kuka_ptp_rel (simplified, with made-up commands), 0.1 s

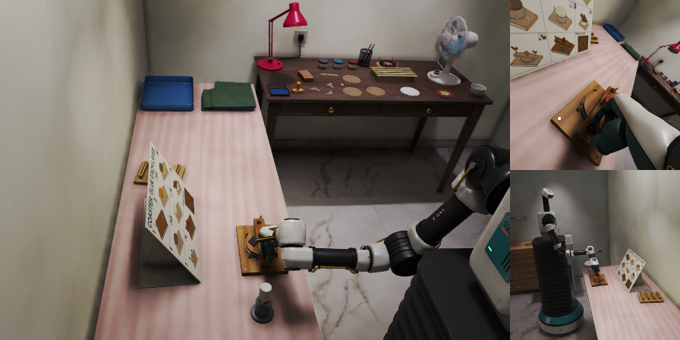R joints 11 7 81 -28 -82 77, 449 -382 72, 1 1 -100, 25 -97 -1, 9, tips 12 29 125, 16 62 125, 6 44 74, -10 40 66, -21 39 59. Torso joints 456. Base. Camera 633 494 1079, -11 -79 -61, -99 8 8

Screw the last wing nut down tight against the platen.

PTP_REL {A1 1.85, A2 -0.36, A3 -2.51, A4 -0.57, A5 -2.75, A6 4.57}
GRIP(6.6)
